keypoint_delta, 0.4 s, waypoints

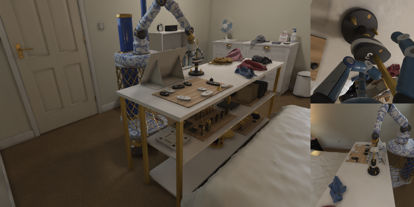R 333 339 1720, 24 95 21, 70 -32 63, 97, tips 0 28 101, 62 35 147, -62 35 147. Base. Camera 1249, -2 40 92, 100 5 0

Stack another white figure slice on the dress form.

R505450476502498503498501495t500499498i500500500m500500500
